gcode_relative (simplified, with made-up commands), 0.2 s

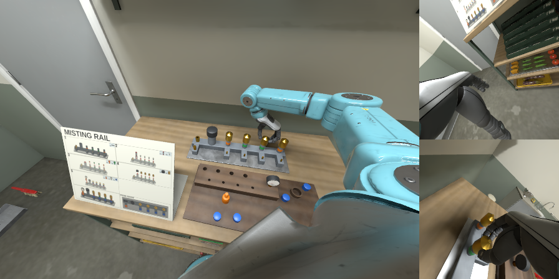R 388 -498 970, 0 0 -100, -81 -58 0, 29, tips 14 24 124, 25 68 125, 6 69 125. L 150 400 754, 0 0 -100, -100 0 0, 96, tips 15 12 123, 21 -106 124, 4 -106 125. Base. Head -30 46. Camera 117 -40 1431, 61 -35 -71, -50 -87 0

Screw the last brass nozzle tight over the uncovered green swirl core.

T1 G91 G1 X0.0 Y0.0 Z0.0 A0.0 B0.0 C16.9 S32.5
T1 M100 (thumb) -0.4 -2.6 0.4
T1 M100 (index) 0.3 1.9 0.3
T1 M100 (middle) -0.1 1.3 0.0
